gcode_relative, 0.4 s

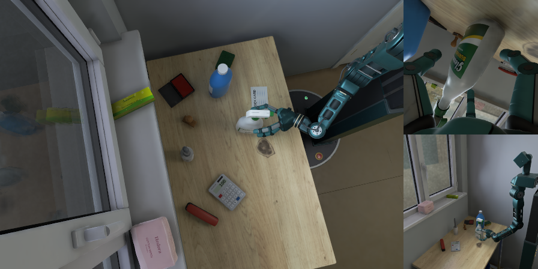R 413 58 89, 95 0 -30, 0 100 0, 122, tips 0 -70 152, 60 35 153, -60 35 152. Camera 698 298 1392, -3 -18 -98, -99 15 1

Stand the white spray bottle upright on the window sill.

G91 G1 X12.8 Y-0.2 Z-4.7 A0.0 B0.0 C0.0 S122.3
